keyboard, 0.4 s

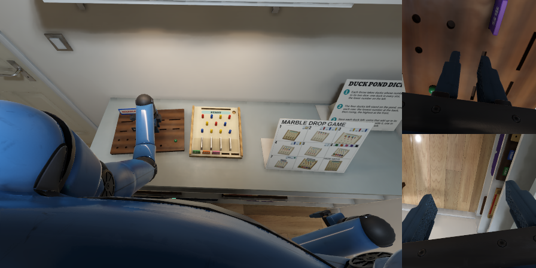R 479 749 -3, 0 100 0, -31 0 95, 94. L -254 800 499, 1 100 0, -4 0 100, 26. Base. Camera 876, 0 87 50, 100 0 0

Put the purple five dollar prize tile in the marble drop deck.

L> a52 f4 w21 q1
